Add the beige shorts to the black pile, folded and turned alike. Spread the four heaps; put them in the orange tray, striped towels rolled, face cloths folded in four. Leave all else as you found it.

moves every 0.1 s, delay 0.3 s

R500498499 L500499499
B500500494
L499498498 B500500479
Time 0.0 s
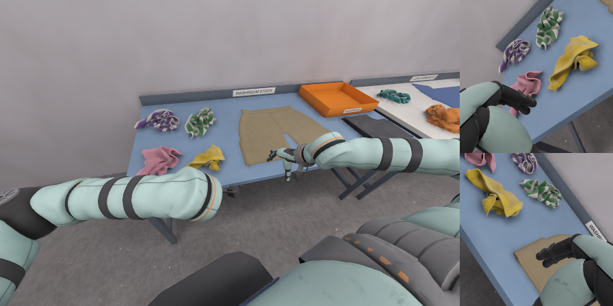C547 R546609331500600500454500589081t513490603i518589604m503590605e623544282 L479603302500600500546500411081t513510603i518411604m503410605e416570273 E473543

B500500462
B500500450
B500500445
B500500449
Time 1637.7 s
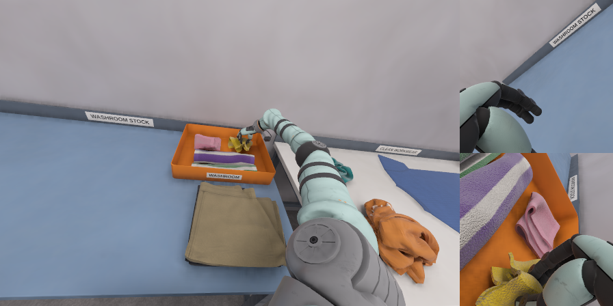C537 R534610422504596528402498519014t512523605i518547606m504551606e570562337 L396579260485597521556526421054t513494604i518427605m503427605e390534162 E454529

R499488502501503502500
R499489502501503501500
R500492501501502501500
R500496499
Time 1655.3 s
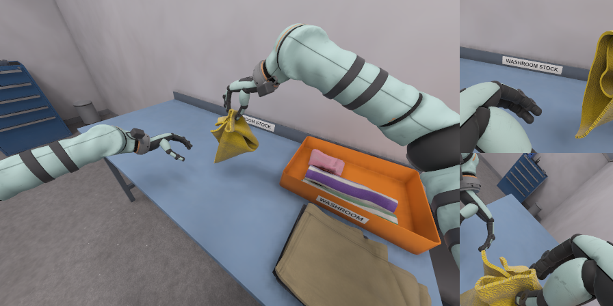C538 R502546350484598514427479565018t514527605i518546605m504567605e587536297 L464581352581558490487502401054t513494604i518427605m503427605e386556270 E494526

L501498498500500500500
hold
hold
hold
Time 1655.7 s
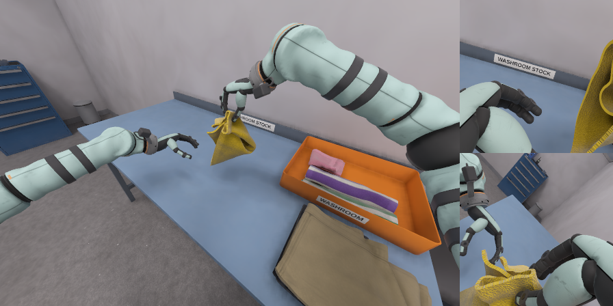C538 R501546348484598514427479565018t514527605i518546605m504567605e587535297 L468582355586550487485500401054t513494604i518427605m503427605e390563273 E494526

hold
R501498499 L501498499
R502498499
L501498499
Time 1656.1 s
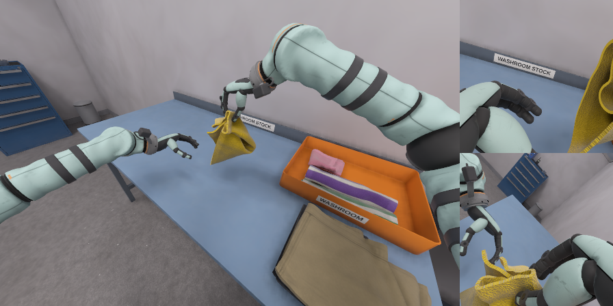C538 R501546348484598514427479565018t514527605i518546605m504567605e587535297 L468582355586550487485500401054t513494604i518427605m503427605e390563274 E494526

hold
L500498499
Le502498502
R500499498
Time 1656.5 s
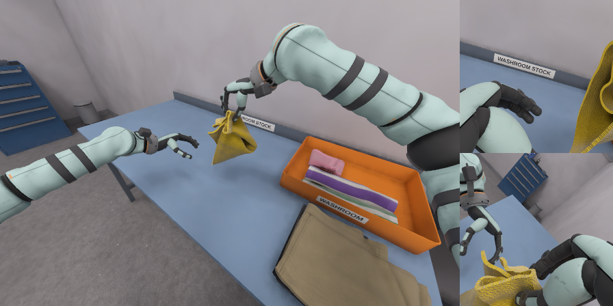C538 R501546348484598514427479565018t514527605i518546605m504567605e587535297 L468582356586550487485500401054t513494604i518427605m503427605e391563274 E494526

hold
hold
hold
hold
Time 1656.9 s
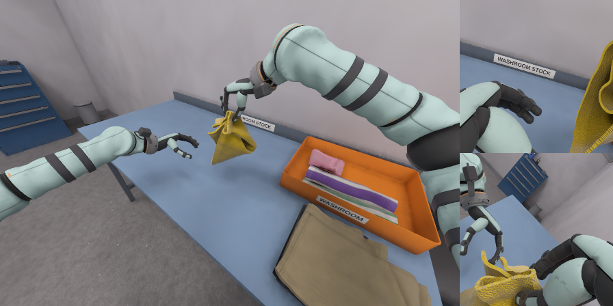C538 R501546348484598514427479565018t514527605i518546605m504567605e587535297 L468582356586550487485500401054t513494604i518427605m503427605e391562274 E494526

hold
hold
hold
L501499499t500498500i500501500
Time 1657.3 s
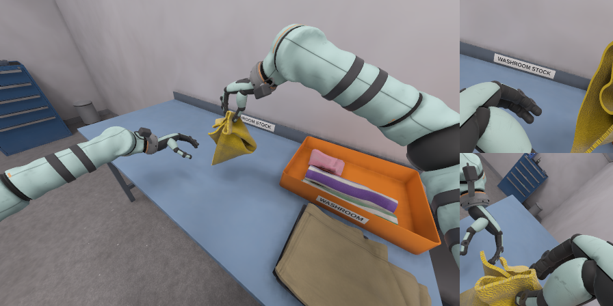C538 R501546348484598514427479565018t514527605i518546605m504567605e587535297 L468582356586550487485500401054t513494604i518427605m503427605e391562274 E494526

L506502498t500495500i500505500m500505500
L511504497
L514505496t500499500i500501500m500502500
L514506497t500492500i500504500m500501500
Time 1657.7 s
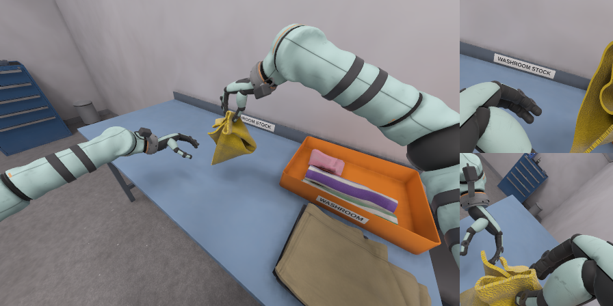C538 R501546348484598514427479565018t514527605i518546605m504567605e587535297 L469582356586550487485500401054t513494604i518428605m503427605e391562274 E494526

L513506497t500499500i500501500m500501500
L513506496t500494500i500505500m500502500
L513506496t500502500i500499500
L513506497i500499500
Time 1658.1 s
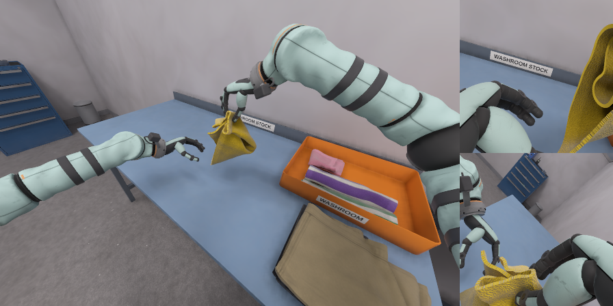C538 R501546348484598514427479565018t514527605i518546605m504567605e587535297 L474586355586550487485500401044t513488604i518432605m503431605e392563275 E494526

L514506497
L515506496
L514506496
L513505497
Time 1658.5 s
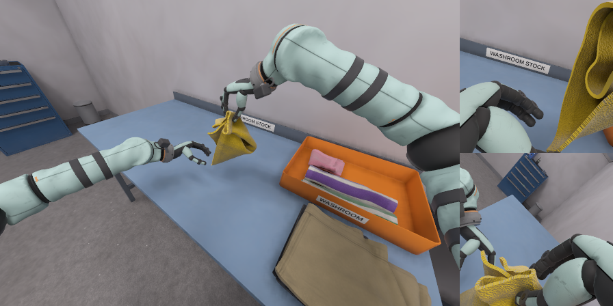C538 R501546348484598514427479565018t514527605i518546605m504567605e587535297 L479589354586550487485500401042t513488604i518433605m503432605e395564277 E494526

L509503497
L503500498
hold
hold
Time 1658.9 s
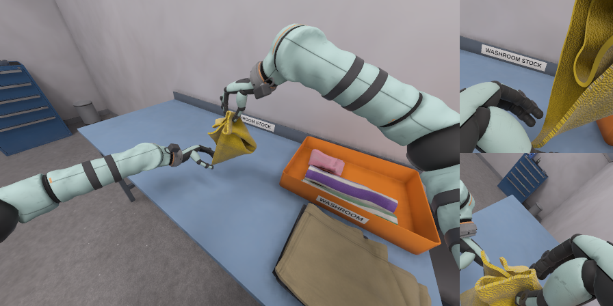C538 R501546348484598514427479565018t514527605i518546605m504567605e587535297 L486592353586550487485500401044t513489604i518432605m503432605e397564279 E494526

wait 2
L503497498t500497500i500503500m500503500
L505496497t500495500i500505500m500505500
L504497497
Lt500495500i500505500m500505500
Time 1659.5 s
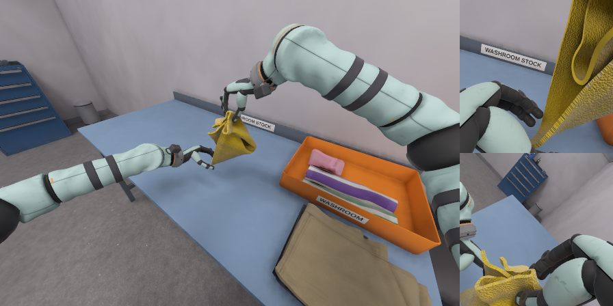C538 R501546348484598514427479565018t514527605i518546605m504567605e587535297 L486593353586550487485500401044t513489604i518432605m503432605e398564279 E494526

L501498498t500496500i500505500m500505500
Lt500496500
Lt500497500i500505500m500505500
Lt500496500i500505500m500505500
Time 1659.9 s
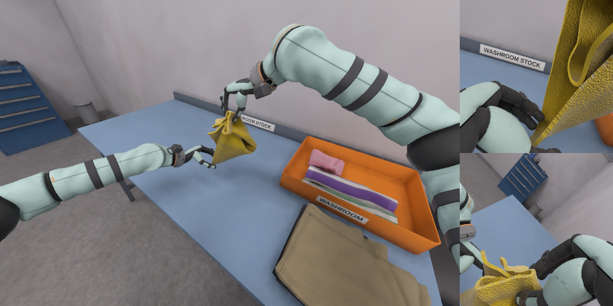C538 R501546348484598514427479565018t514527605i518546605m504567605e587535297 L487592353586550487485500401034t513484604i518437605m503437605e398563280 E494526

hold
Lt500496500i500505500m500505500
Lt499496500i500505500m500505500
Lt499496500i500505500m500505500
